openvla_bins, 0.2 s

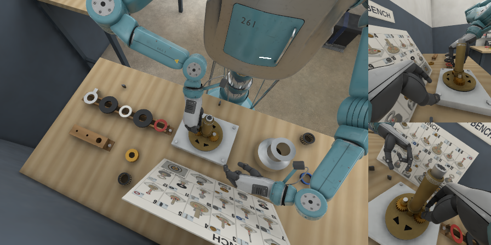R 49 16 672, 23 42 88, -39 86 -32, 4, tips 15 34 125, 16 60 125, 6 45 65. L 165 145 617, -25 -30 92, 97 -11 23, 22, tips 15 -22 125, 15 -73 126, 6 -44 74. Base. Camera 725, -4 -36 -93

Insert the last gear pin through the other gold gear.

117 120 117 131 134 124 17 128 126 128 128 130 128 128 128 128 139 134 134 111 147 135 50 129 126 128 128 129 128 128 128 128 128 128 128
